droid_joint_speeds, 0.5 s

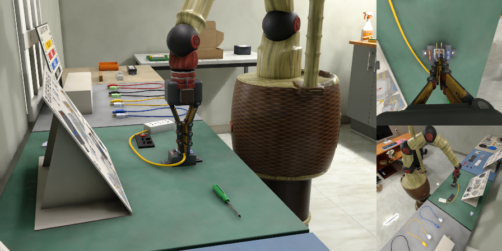R joints -52 20 38 87 1 34 -53, 379 445 56, 0 2 -100, -97 -24 -1, 0. Torso joints 241. Base. Camera 378 1470 419, -1 -96 -29, -100 1 -1

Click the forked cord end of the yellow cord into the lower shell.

[0.00, -0.06, -0.02, 0.03, -0.01, 0.04, 0.01, 0.71, 0.000, 0.000, 0.000, 0.000]
